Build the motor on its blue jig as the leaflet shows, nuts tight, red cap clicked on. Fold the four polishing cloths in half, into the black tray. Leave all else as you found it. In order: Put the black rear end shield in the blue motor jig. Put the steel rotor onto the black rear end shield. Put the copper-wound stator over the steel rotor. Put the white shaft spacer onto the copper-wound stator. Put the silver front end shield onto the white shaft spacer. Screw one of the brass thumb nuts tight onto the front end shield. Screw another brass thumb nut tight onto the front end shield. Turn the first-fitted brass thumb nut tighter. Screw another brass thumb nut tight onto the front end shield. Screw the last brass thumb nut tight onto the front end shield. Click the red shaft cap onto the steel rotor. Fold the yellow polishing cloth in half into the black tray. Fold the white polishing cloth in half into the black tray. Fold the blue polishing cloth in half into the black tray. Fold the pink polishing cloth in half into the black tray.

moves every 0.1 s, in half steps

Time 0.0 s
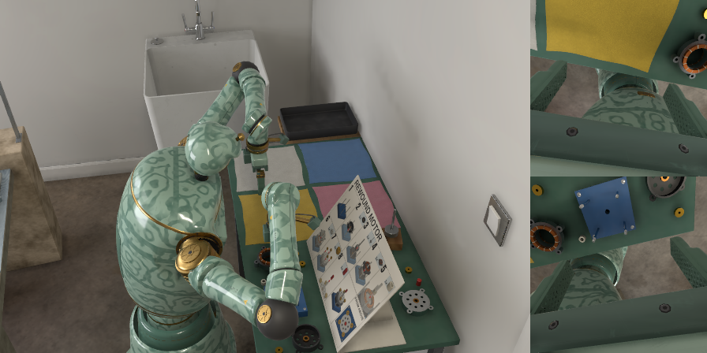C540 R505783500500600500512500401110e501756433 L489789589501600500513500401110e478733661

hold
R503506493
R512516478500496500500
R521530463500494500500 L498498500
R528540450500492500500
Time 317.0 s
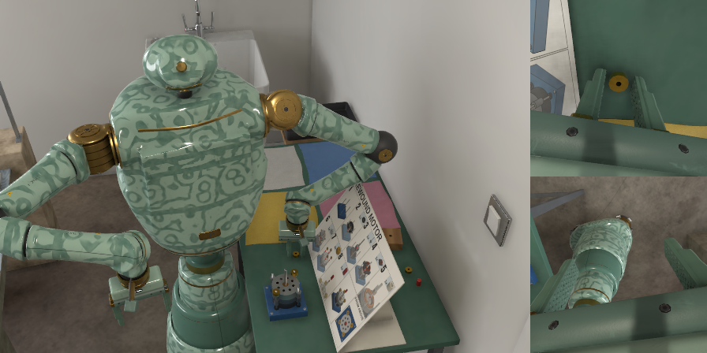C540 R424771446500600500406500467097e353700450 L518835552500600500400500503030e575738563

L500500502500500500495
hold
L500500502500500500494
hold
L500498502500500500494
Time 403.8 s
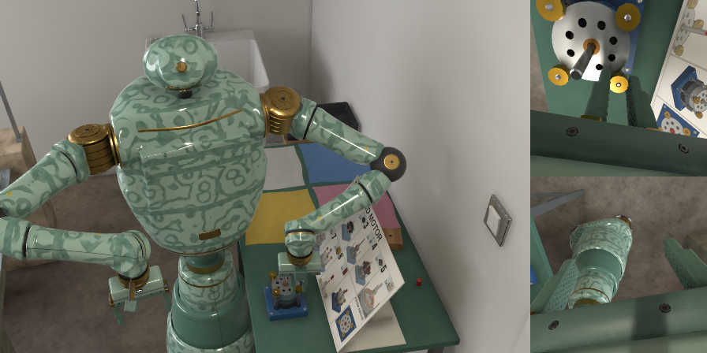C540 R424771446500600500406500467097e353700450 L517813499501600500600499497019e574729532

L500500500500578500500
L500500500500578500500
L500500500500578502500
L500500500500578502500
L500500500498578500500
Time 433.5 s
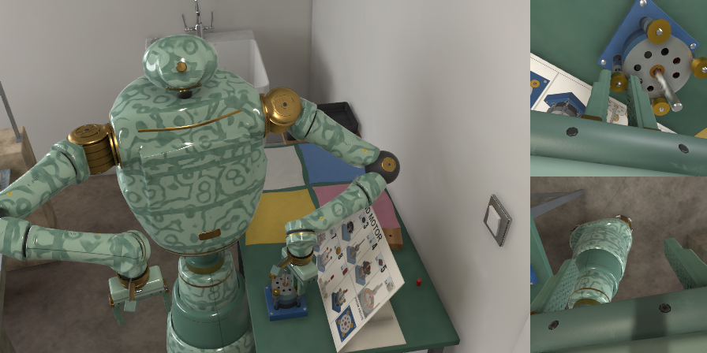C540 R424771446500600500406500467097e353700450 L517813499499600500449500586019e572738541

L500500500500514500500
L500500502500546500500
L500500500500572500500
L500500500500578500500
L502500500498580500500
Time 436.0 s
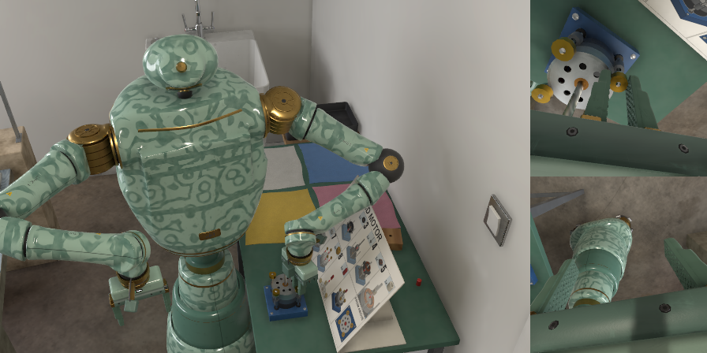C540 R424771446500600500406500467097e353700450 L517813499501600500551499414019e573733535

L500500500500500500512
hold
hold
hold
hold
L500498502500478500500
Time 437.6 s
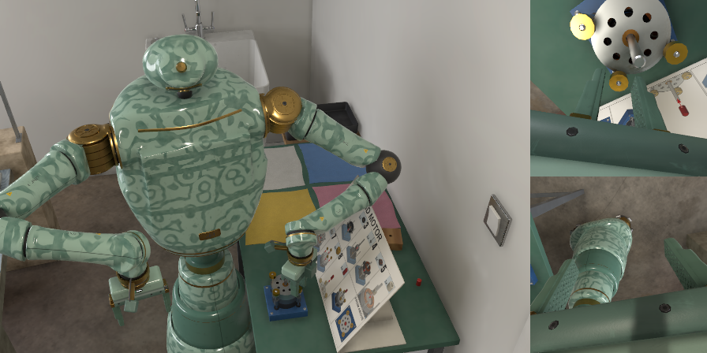C540 R424771446500600500406500467097e353700450 L517813499500600500546500589031e573737539

L500500502502380500500
L498500500502382500500
L498500498502378500500
L500498500500402500500
L502498502500448500500
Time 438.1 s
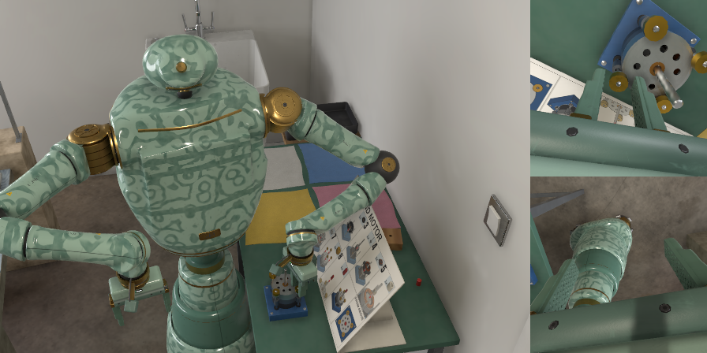C540 R424771446500600500406500467097e353700450 L517813499499600500451500587031e572739542

hold
hold
L498500500
hold
hold
hold
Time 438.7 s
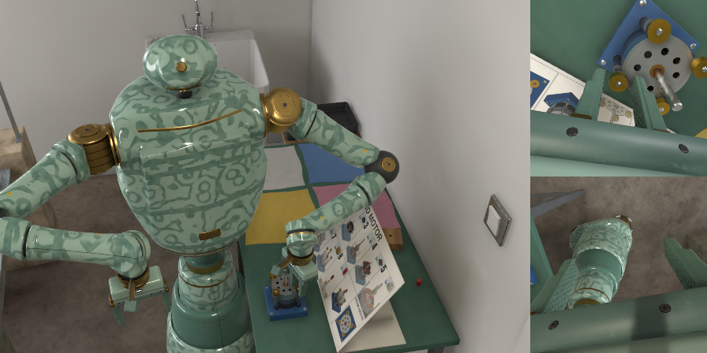C540 R424771446500600500406500467097e353700450 L517813499499600500449500586031e572739542

L500500500500500500493
hold
L500500500500500500493
hold
L500498500500500500493
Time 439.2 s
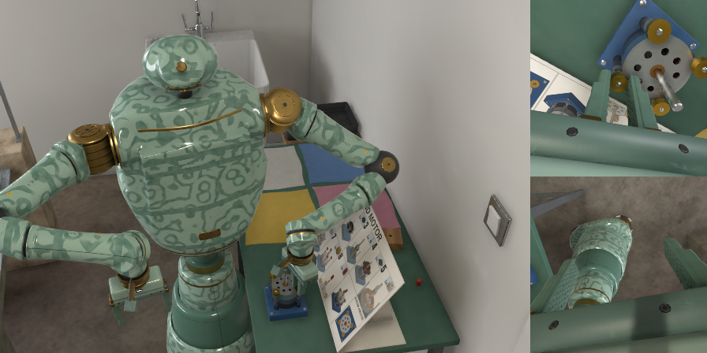C540 R424771446500600500406500467097e353700450 L517813499499600500449500586019e572739542

hold
hold
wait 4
L500498500500514500500
L500498502500546500500
L500498502498570500500
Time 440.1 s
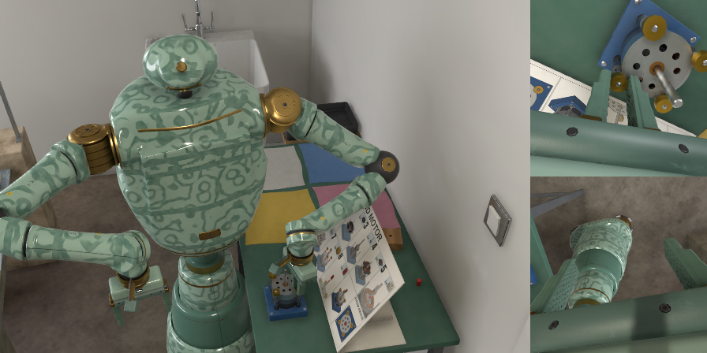C540 R424771446500600500406500467097e353700450 L517813499499600500463499593019e572739541

L500498502498580500500
L500498502498580500500
L500500500498580500500
L500500500498580500500
L502500500498580500500
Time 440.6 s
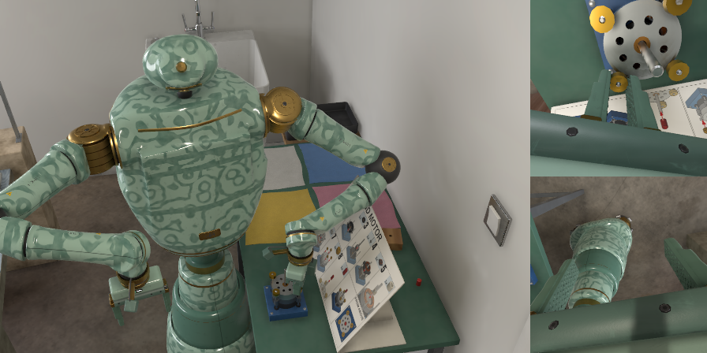C540 R424771446500600500406500467097e353700450 L517813499500600501535500593019e572737540

L502500500498580500500
L502500500498580500500
L500498502498580500500
L500498502498580500500
L500498502500580500500
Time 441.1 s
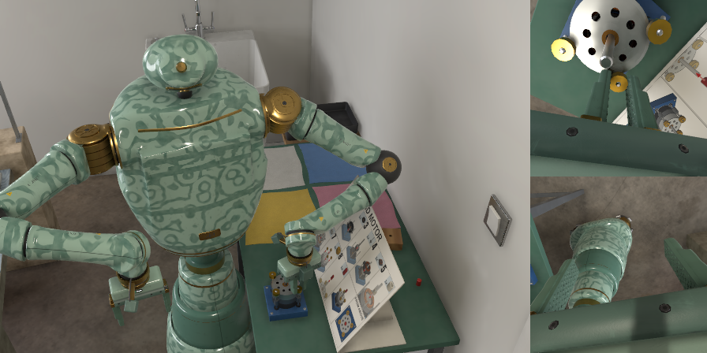C540 R424771446500600500406500467097e353700450 L517813499500600501590499544019e573736538

L500498502500580500500
L500498500500580500500
L500498500498580500500
L500498500498580500500
L500498502500580500500
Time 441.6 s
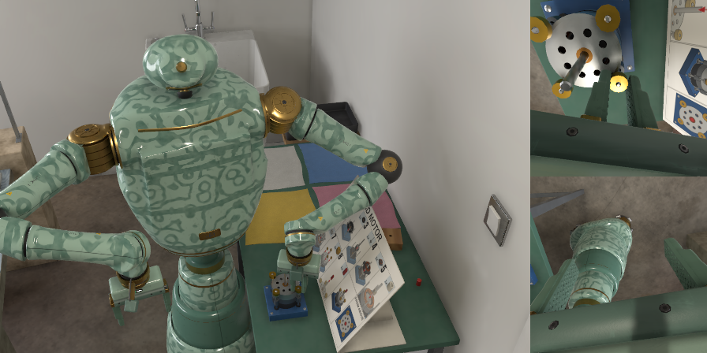C540 R424771446500600500406500467097e353700450 L517813499501600500596499472019e573735537

L500498502500580500500
L500498502500580500500
L500498502500582500500
L500498502500566500500
L500498502500534500500
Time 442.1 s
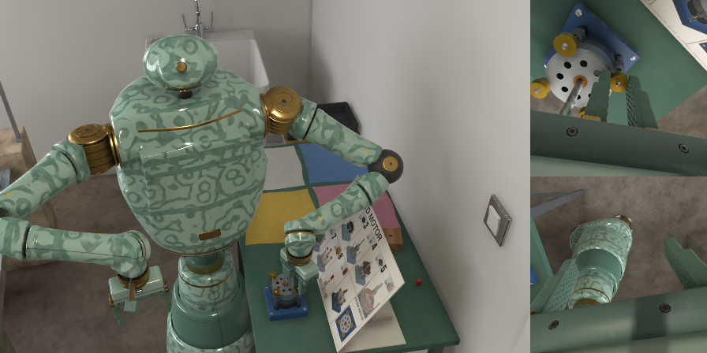C540 R424771446500600500406500467097e353700450 L517813499502600500554499416019e573733536

hold
hold
L500500502500500500512
hold
hold
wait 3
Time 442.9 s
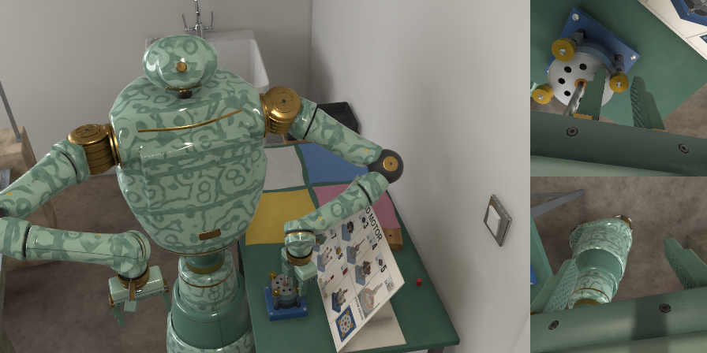C540 R424771446500600500406500467097e353700450 L517813499502600500550499414031e573733536

L500498500
hold
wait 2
L500500500500478500500
L500500500500430500500
L500500500500394500500
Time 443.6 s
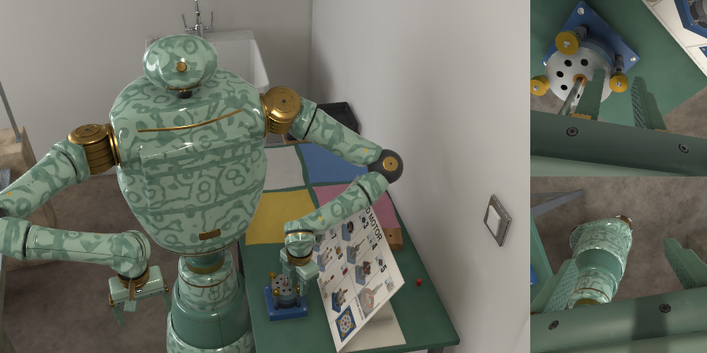C540 R424771446500600500406500467097e353700450 L517813499501600500569499427031e573734536

L500498500500382500500
L500498500502380500500
L498500500502378500500
L498500502502380500500
L500500502500380500500
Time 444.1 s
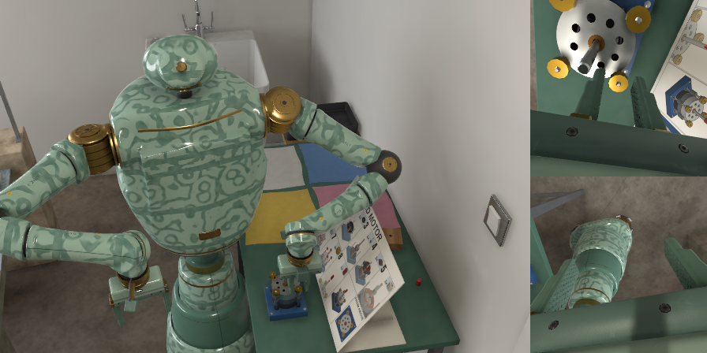C540 R424771446500600500406500467097e353700450 L517813499500600501595500530031e573736538

L500498500500380498500
L500498500502380498500
L498500500502380500500
L500500500502378500500
L500500500500378500500
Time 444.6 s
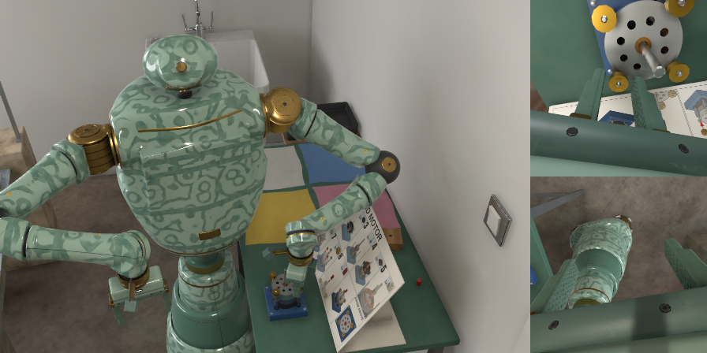C540 R424771446500600500406500467097e353700450 L517813499499600501515499599031e572738541

L500500500500378500500
L498500502500402500500
L500498502502448500500
L500498500
hold
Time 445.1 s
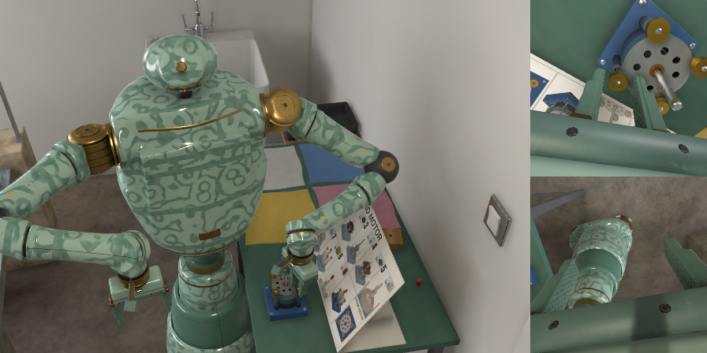C540 R424771446500600500406500467097e353700450 L517813499499600500449499586031e572739542

hold
hold
L500500500498500500493
hold
L500500500500500500493
hold
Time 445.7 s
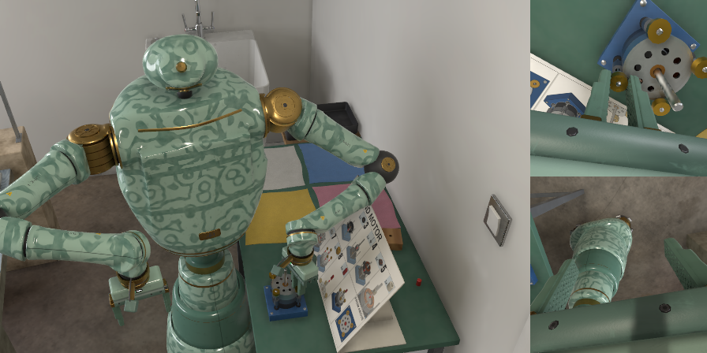C540 R424771446500600500406500467097e353700450 L517813499499600499449500586019e572739542

L500500500500500500493
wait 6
L500500500500514500500
L500500500500542500500
L500500502500564500500
L500500502500572500500
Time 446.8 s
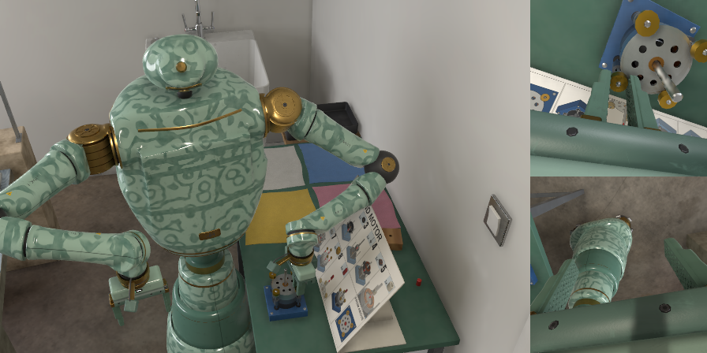C540 R424771446500600500406500467097e353700450 L517813499499600500474500597019e572739542

L500500502498570500500
L500500500498546500500
hold
L500500500500502500500
hold
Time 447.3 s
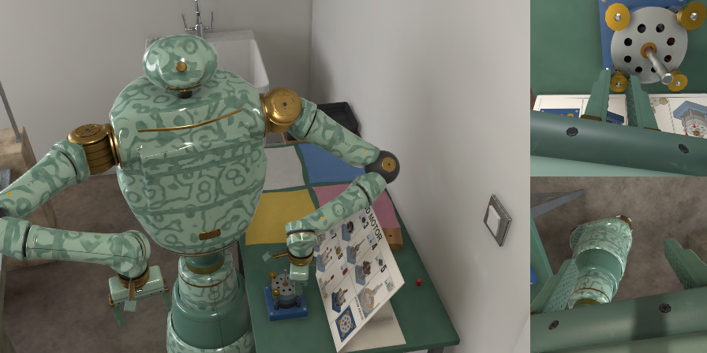C540 R424771446500600500406500467097e353700450 L517813499499600500508500600019e572738541

L500500500500500500512
hold
hold
hold
L500498502
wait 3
L500502500500496500496
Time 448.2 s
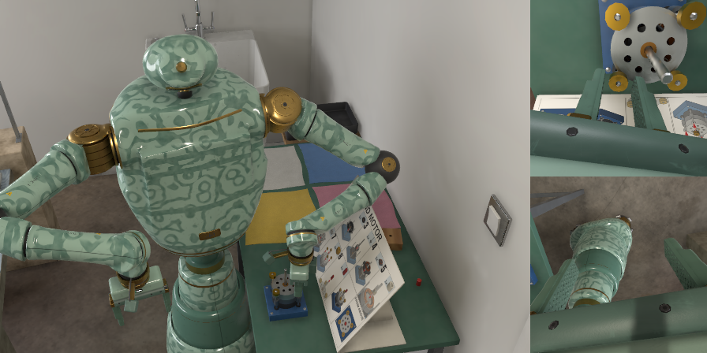C540 R424771446500600500406500467097e353700450 L517813499499600500508500600031e572738541

L502504500500494498500
hold
hold
hold
hold
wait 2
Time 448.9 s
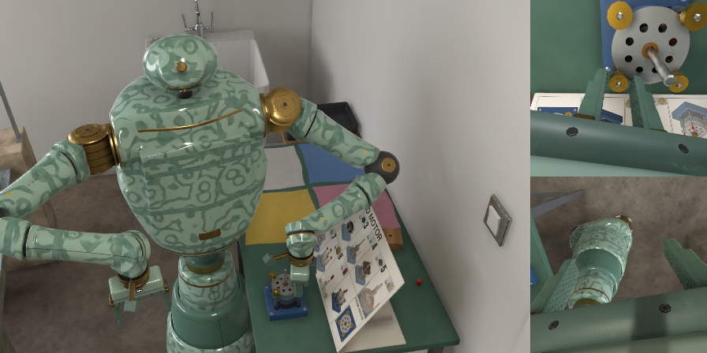C540 R424771446500600500406500467097e353700450 L517814499500600501506499600027e572739541

L500500500498500500473
hold
hold
hold
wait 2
L500500500500512500500
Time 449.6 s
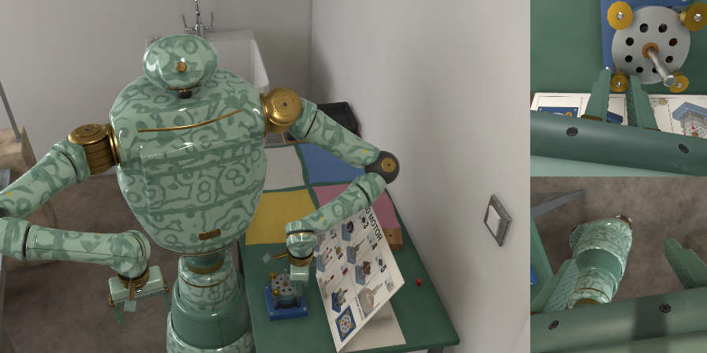C540 R424771446500600500406500467097e353700450 L517814499500600500507500600019e572739541

L500500500500526500500
L500500500500532500500
L500500500500532500500
L500500500500530500500
L500500502500530502500
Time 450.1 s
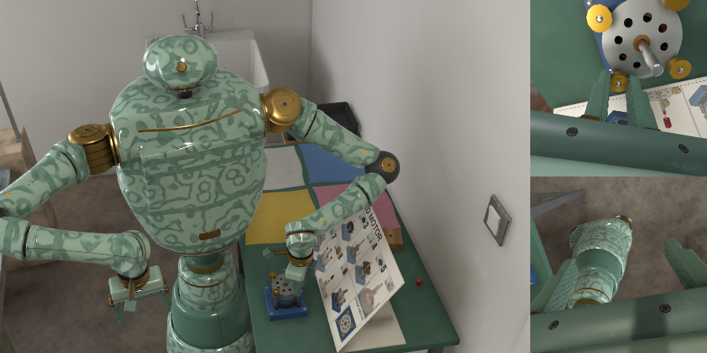C540 R424771446500600500406500467097e353700450 L517814499500600500535500594019e572738540

L500500502500530502500
L500500502500530500500
L500500502498532500500
L500500502498532500500
L500500502500530500500
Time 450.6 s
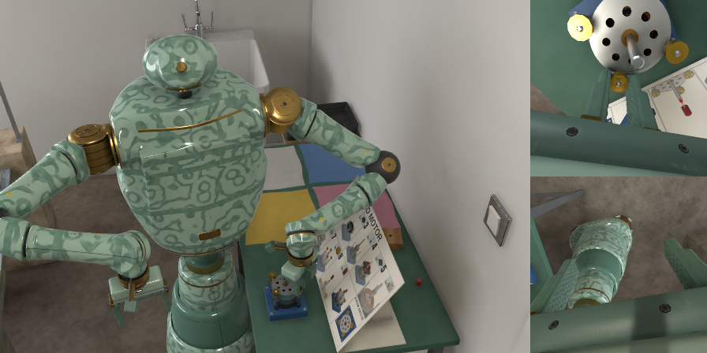C540 R424771446500600500406500467097e353700450 L517814499500600500560500580019e572738540

L500500502500530500500
L500500502500530500500
L500500502500532500500
L500500502500530500500
L500500502498530500500
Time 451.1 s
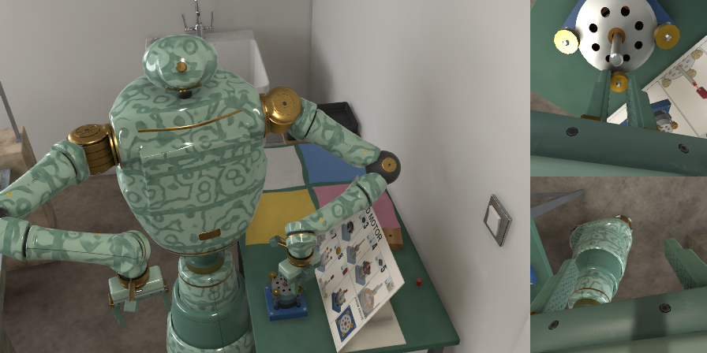C540 R424771446500600500406500467097e353700450 L517814499500600501580500560019e572737539

L500500502498530500500
L500500502500532502500
L500500502500532502500
L500500502500530500500
L500500502500530500500
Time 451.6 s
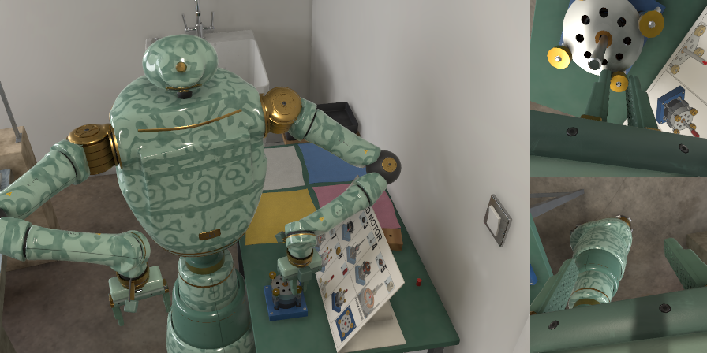C540 R424771446500600500406500467097e353700450 L517814498500600500594500534019e573737539

L500500502500530500500
L500500502500530500500
L500500502500530502500
L500500502500524502500
L500500502500516500500
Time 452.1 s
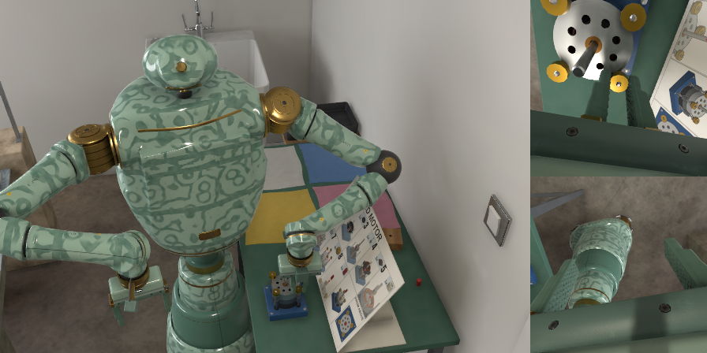C540 R424771446500600500406500467097e353700450 L517814498500600501599500510019e573736538

L500500502500512500500
L500500502500510500500
L500500500500498500500
hold
hold
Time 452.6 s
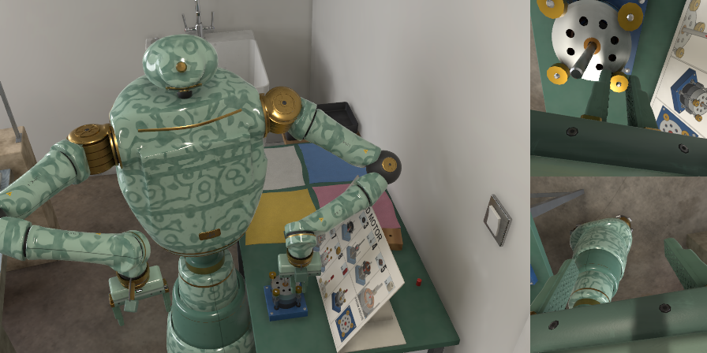C540 R424771446500600500406500467097e353700450 L517814499500600501600500508019e573736538

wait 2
L500500500500506500500
L500500502500514500500
L500500502500516500500
L500500500500516500500
L500500500500514500500
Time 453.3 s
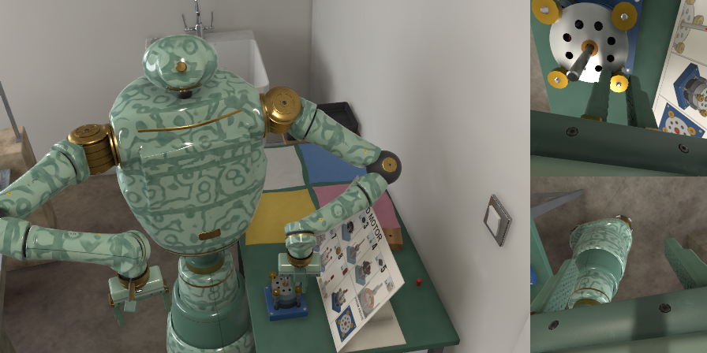C540 R424771446500600500406500467097e353700450 L517814499500600501600500499019e573736538

L500500500500510500500
L500500500500508502500
hold
L500500500500506500500
L500500502500508500500
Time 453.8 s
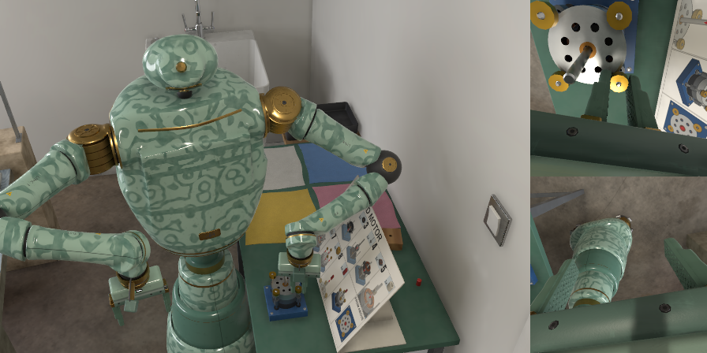C540 R424771446500600500406500467097e353700450 L517814498500600501600500493019e573736538

L500500500500508500500
L500500500500508500500
hold
L500500500498506500500
L500500502498508500500
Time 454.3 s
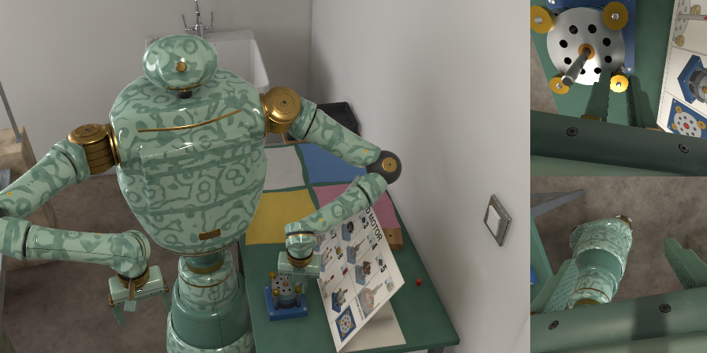C540 R424771446500600500406500467097e353700450 L517814498500600501599500488019e573736538

L500500502500508500500
L500500502500508500500
L500500500500508502500
L500500500500508502500
L500500502500506500500
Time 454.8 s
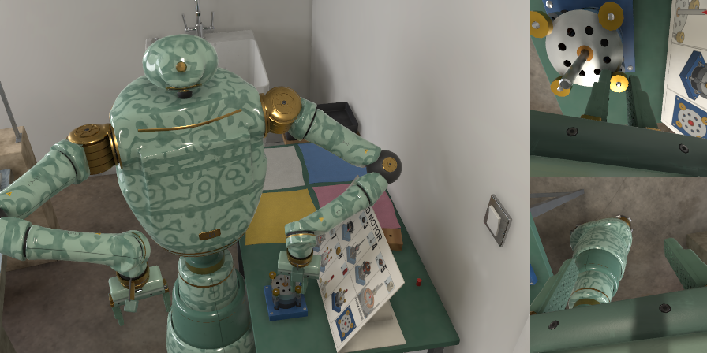C540 R424771446500600500406500467097e353700450 L517814498500600500598500482019e573736538

L500500502500506500500
L500500502500508500500
L500500502500508500500
L500500500500508500500
L500498500500508500500
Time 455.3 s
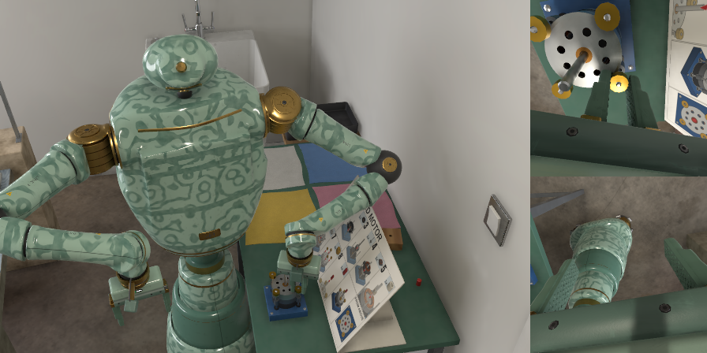C540 R424771446500600500406500467097e353700450 L517814498500600501597500478019e573736538

L500498500500508500500
L500498500500508500500
L500500502500508500500
hold
L500498502500506502500
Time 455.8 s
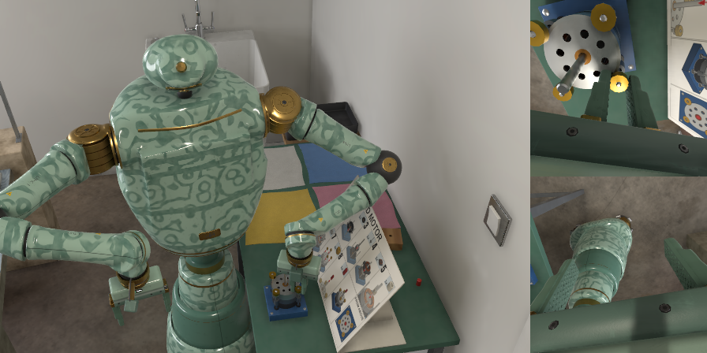C540 R424771446500600500406500467097e353700450 L517814498501600501596500473019e573735537

L500498500500508502500
L500500500500508500500
L500500500500508500500
L500500500500508500500
hold
